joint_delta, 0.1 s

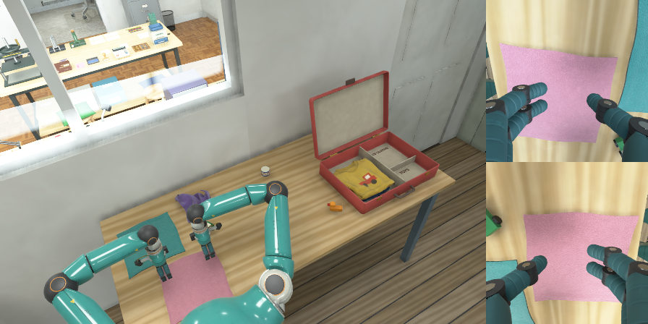R joints 129 64 -86 117 -72 83 80, 431 -109 156, 1 0 -100, -100 2 -1, 47, tips 0 -32 145, 12 32 147, -12 31 147. L joints 129 58 -85 113 -72 83 80, 434 74 152, 0 0 -100, 100 -2 0, 47, tips 0 32 145, 12 -31 146, -12 -31 147. Torso joints 394. Base. Camera -380 29 1334, 68 -29 -67, -46 -88 -9

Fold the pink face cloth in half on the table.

R472505486533464472530501t500500500i500500500m500500500 L473503487528467475512501t500500500i500500500m500500500 B500500500
